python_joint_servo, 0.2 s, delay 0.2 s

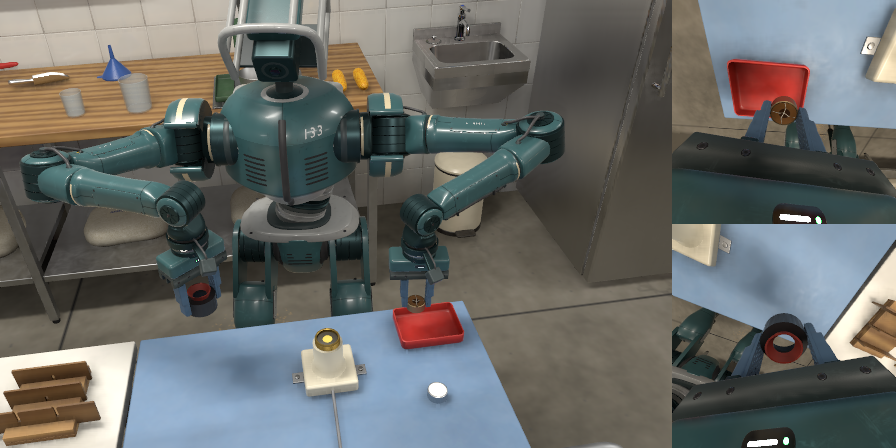R joints 104 40 -93 109 -78 92 -158, 420 -141 178, 0 -1 -100, 72 -69 1, 55. L joints 117 67 -124 132 -88 77 -119, 332 263 88, -1 0 -100, 0 -100 0, 35. Torso joints 387. Base. Camera 1238 136 919, -82 -3 -58, -1 100 -3
right.servo_j([1.812, 0.698, -1.624, 1.902, -1.367, 1.614, -2.749])
right.gripper.move(0.055)
left.servo_j([2.044, 1.173, -2.164, 2.297, -1.529, 1.346, -2.077])
left.gripper.move(0.035)
torso.move(0.387)
base.move(0.000, 0.000, 0.000)

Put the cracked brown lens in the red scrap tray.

right.servo_j([1.813, 0.697, -1.623, 1.901, -1.365, 1.616, -2.749])
right.gripper.move(0.045)
left.servo_j([1.965, 1.186, -2.134, 2.294, -1.581, 1.334, -2.074])
left.gripper.move(0.030)
